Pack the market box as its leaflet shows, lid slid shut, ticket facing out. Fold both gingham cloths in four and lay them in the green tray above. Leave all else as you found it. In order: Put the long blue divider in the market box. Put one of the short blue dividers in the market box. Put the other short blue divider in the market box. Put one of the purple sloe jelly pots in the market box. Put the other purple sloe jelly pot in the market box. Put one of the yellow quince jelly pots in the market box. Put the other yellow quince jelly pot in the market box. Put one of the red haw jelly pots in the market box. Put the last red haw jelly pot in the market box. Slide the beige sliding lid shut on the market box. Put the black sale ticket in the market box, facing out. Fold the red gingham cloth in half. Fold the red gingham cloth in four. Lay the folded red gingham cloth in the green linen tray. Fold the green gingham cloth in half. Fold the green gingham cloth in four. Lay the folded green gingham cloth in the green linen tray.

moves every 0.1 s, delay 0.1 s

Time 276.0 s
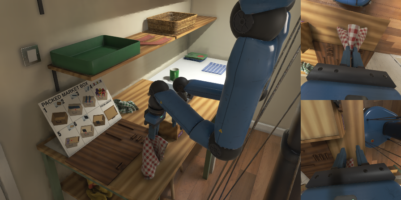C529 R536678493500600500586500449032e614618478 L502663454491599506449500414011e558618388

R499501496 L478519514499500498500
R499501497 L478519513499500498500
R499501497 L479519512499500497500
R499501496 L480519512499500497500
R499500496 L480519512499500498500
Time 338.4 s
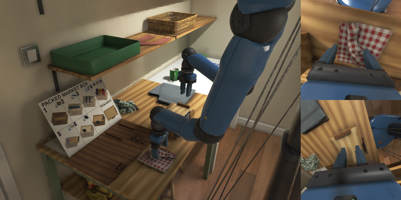C529 R550658545500600500569500428030e604617489 L513701474507599512449514415080e549615403

L500501499503500498500
hold
hold
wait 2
L499498500500499500500
L498496500500498500500
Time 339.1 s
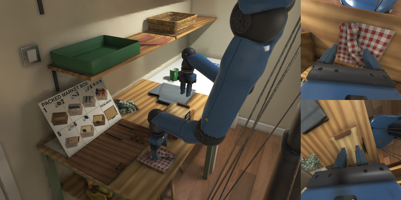C529 R550658545500600500569500428030e604617489 L513701474510598517450519416080e549616401

L497494499500496500500
L495492498500494500500
L492493496500493500500
L491495495500491500500
L490498494500489500500
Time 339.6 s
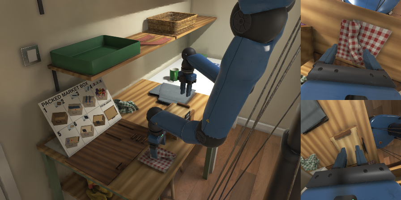C529 R550658545500600500569500428030e604617489 L511698473508598517457519412080e549616400

L489501494500488500500
L491504495500490500500
L494506496500493500500
L497508498500495500500
L499509500500497501500
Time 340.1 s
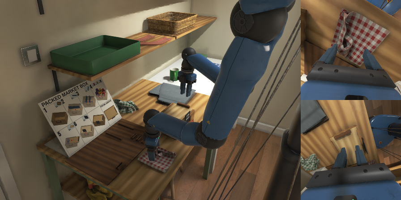C529 R550658545500600500569500428030e604617489 L506699470505598519475520405081e549616399

L500508502500498501500
L501506505500499500500
L502504509500499500500
L502501512500499500500
L503500513
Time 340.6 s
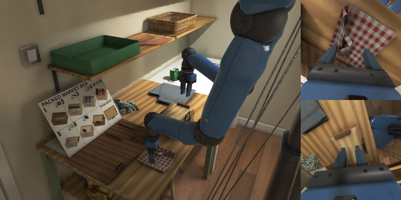C529 R550658545500600500569500428030e604617489 L506703472504598519479519404081e548615401

L503500514500499500500
L503500515
L504499515
L503498516
L503499515
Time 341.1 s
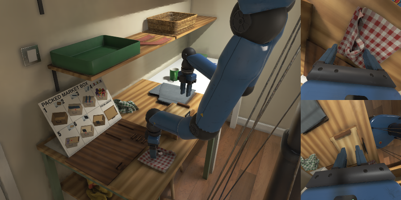C529 R550658545500600500569500428030e604617489 L507703480504598519480519404080e545614407

L503499516
L503499516
L503498516
L503499515
L503499515
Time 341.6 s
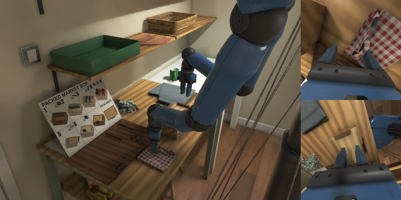C529 R550658545500600500569500428030e604617489 L509703489504598519480519404081e543611415

L503498515500500500497
L503497514
L503496513500500500490
L503494509500501500500
L503491504499502500485
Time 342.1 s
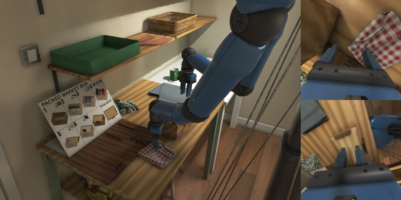C529 R550658545500600500569500428030e604617489 L510702497504598518480519404078e541607423

L502488499498503501500
L502487494497505501491
L502490489497506501500
L503492485496507501490
L504494481495508501500
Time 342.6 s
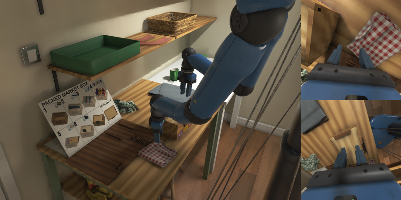C529 R550658545500600500569500428030e604617489 L512696496503599514473515405054e543609420

L504495480496508502490
L504496479496509502500
L504496479495509502496
L503496480495508502500
L503496481496507502500
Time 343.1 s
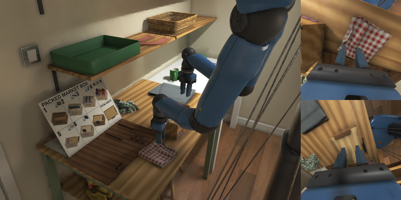C529 R550658545500600500569500428030e604617489 L514693485502600505457506410030e547613412

L503497486497506501500
L502498492498504501500
L501499496
L500500499499500500500
hold
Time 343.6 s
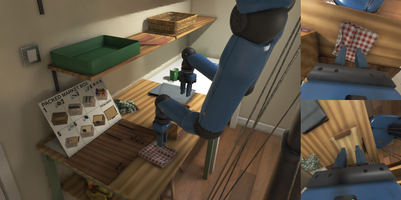C529 R550658545500600500569500428030e604617489 L515692478500600501449500414030e549614408

hold
L500502501500501500500
L501505502500503500503
L501508504500505500500
L501512505500507500500
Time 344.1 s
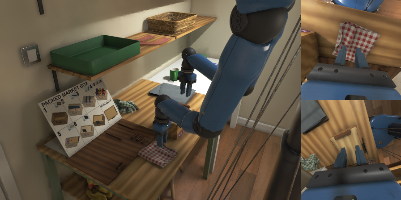C529 R550658545500600500569500428030e604617489 L515693479500600500447500415030e549614409

L501514506500508500500
L501514506500509500497
L501513505501507500500
L500511503501505500500
L500509501500503500500
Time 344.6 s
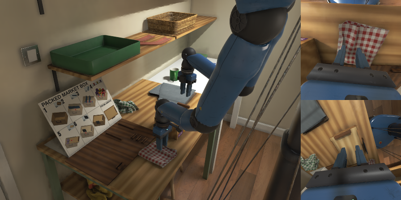C529 R550658545500600500569500428030e604617489 L516700482500600500436500424028e547612414

L500507501
L501506500
L500507500
L500507500
L500505500
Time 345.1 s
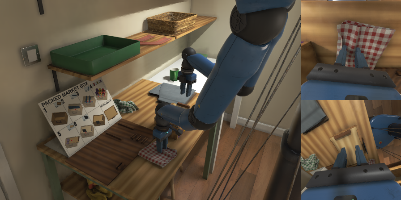C529 R550658545500600500569500428030e604617489 L516705482500600500434500425028e545611417

L500503500
L500503500
hold
hold
hold
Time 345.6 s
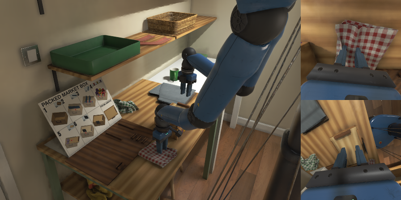C529 R550658545500600500569500428030e604617489 L516706482500600500434500425028e545610418

L500503500500500500496
hold
hold
hold
L500503498499500500496
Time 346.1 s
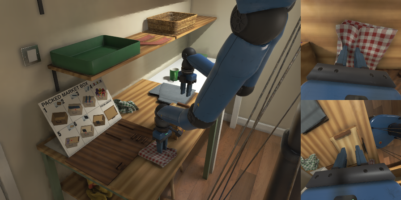C529 R550658545500600500569500428030e604617489 L516706482500600501433501425024e545610418

hold
L500503498500500500497
hold
L499503497499500500496
hold
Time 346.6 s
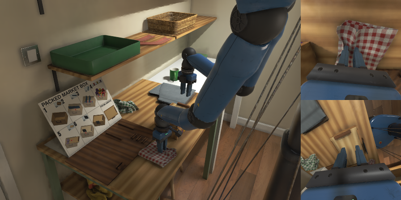C529 R550658545500600500569500428030e604617489 L516706483500600501433501426018e545610418

L499503497499500501496
L498503496
L499503496499499500497
L499503496
L499503496500500500497
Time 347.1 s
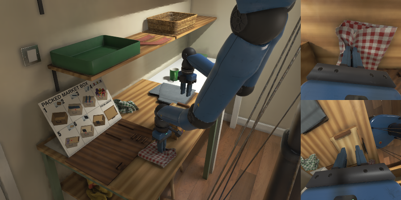C529 R550658545500600500569500428030e604617489 L515706482500600501433500425009e545610417

L499503496
L499503497
L499502497
L499502497
L498503497
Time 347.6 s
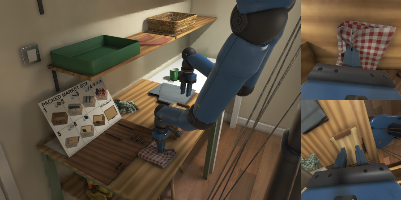C529 R550658545500600500569500428030e604617489 L515706481500600501433501425003e545611417

hold
L499502496
hold
hold
L499503498499500500500
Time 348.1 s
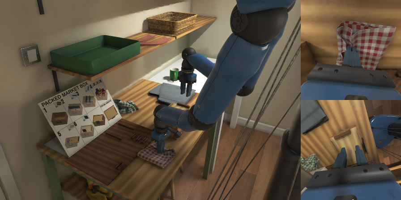C529 R550658545500600500569500428030e604617489 L514706481500600501433501425003e545611416

hold
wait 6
L500502498499500500506
hold
hold
hold
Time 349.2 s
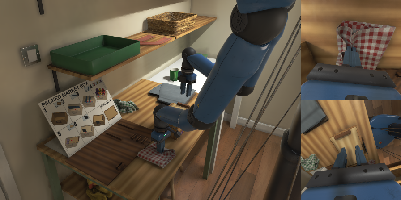C529 R550658545500600500569500428030e604617489 L514706481500600500433500425003e545611417

hold
hold
L501502499500500500505
L502502500
L502502501500500500505
L502502501
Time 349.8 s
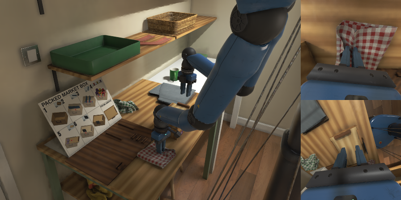C529 R550658545500600500569500428030e604617489 L514706481500600501433500425017e545611416

L502502501499500500505
L503502501
L503502501500500500505
L502502501
L502502501500499500504
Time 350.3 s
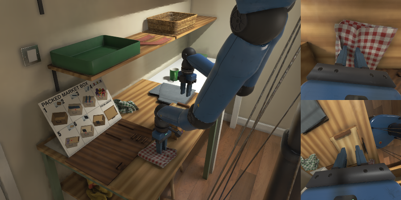C529 R550658545500600500569500428030e604617489 L515706482500600500433500426026e545611417

L503502501
L502502501
L502502501
hold
L501501500
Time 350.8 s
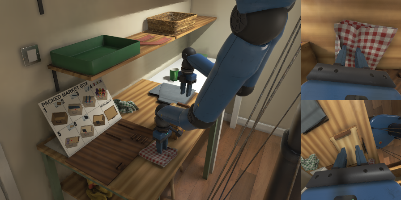C529 R550658545500600500569500428030e604617489 L516706482500600501434500425029e545610418

L501498500500500500505
L501495500
L501492500500501500500
L500490499500502500500
L499489498499504500500
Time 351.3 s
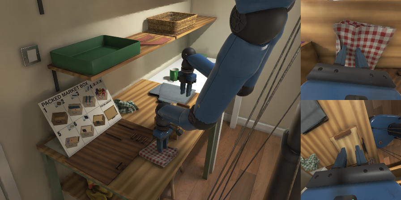C529 R550658545500600500569500428030e604617489 L516704483500600501433500425034e546611416

L498488498499507500500
L498489498500509500503
L499491498500510500500
L499494497500511500500
L498497496500513500500
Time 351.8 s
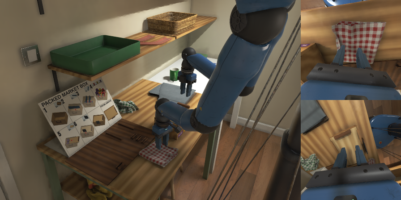C529 R550658545500600500569500428030e604617489 L515698482500600500424500435037e547612413

L498499497500514500500
L499499497500514500500
L499499497500515500505
L499499497500515500500
L499499496500514500503
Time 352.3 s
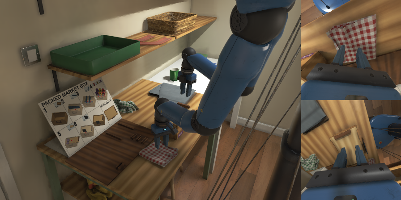C529 R550658545500600500569500428030e604617489 L515697480500600500409500458037e547613411

L499500496500514500500
L499500496500514500504
L499499497500514500500
L499499497500515500500
L499499497500515500500
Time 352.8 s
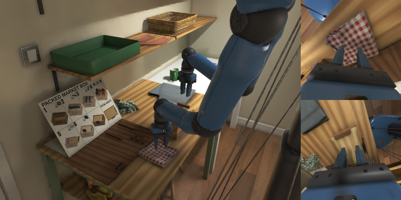C529 R550658545500600500569500428030e604617489 L514697478500600500401500485040e548614409

L499499497500514500500
L499499496500514500500
L499499496500514500500
L499499497500514500505
L499499497500514500503
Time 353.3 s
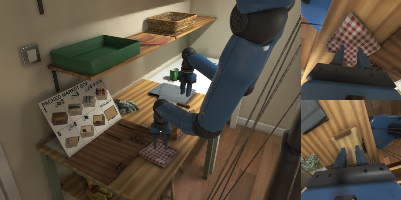C529 R550658545500600500569500428030e604617489 L513696476500600500401500513041e548614408

L499499496500515500500
L499499496500515500504
L499499497500514500500
L499499497500514500500
L499499497500514500500
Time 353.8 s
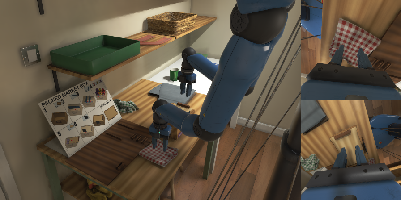C529 R550658545500600500569500428030e604617489 L513696474500600500408500540045e549614406

L499500497500514500500
L499500496500513500500
L499499497500511501500
L499499498500508501500
L500500499500504500500
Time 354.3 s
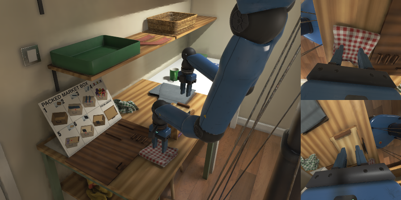C529 R550658545500600500569500428030e604617489 L512696473500600500422500562045e549615405

hold
hold
L500501500500500500503
L500504501500500500496
L500508501
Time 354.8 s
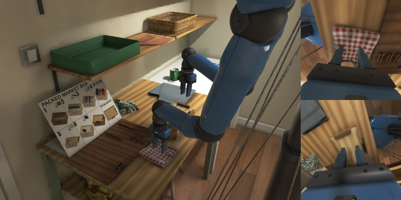C529 R550658545500600500569500428030e604617489 L512696472500600500424500565045e549615405

L500511502500500500495
L500512502
L500511502500499500500
L500510502
L501508501
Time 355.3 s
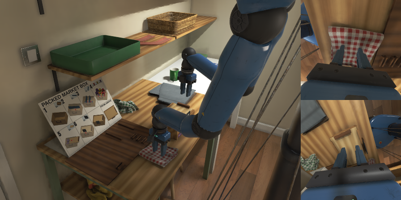C529 R550658545500600500569500428030e604617489 L512702473500600500423500564040e548614408

L501506500
L500505500
L500504500
L500504500
L500503501
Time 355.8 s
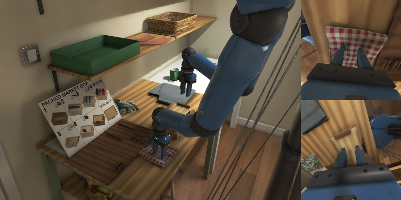C529 R550658545500600500569500428030e604617489 L512706474500600500423500564040e547613410

L500502500
L502502498
L504502497500499500500
L507502496500498500500
L509502494499498500500
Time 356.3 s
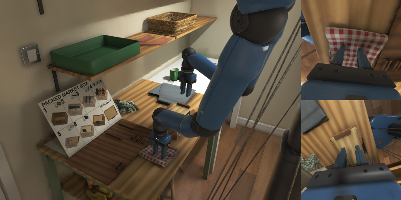C529 R550658545500600500569500428030e604617489 L513706473500600501423500563040e547613409

L510502493499497500500
L511502493500497500500
L511502493500497499500
L510502493500497499500
L510502493500497500500
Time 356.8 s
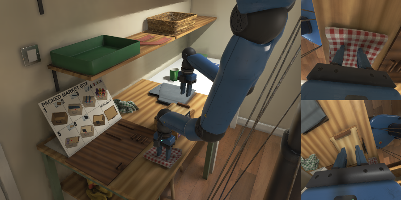C529 R550658545500600500569500428030e604617489 L518706470500600500419500559040e550615404

L511502493499498500500
L511502493499498500500
L510502493500497500500
L510502493500497499500
L511502492500497499500
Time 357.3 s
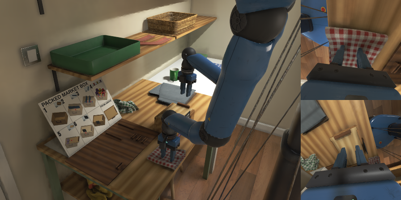C529 R550658545500600500569500428030e604617489 L523706468500600500416499555040e553616401

L510502493500497500500
L509502494
L507502495499498500500
L505502496
hold
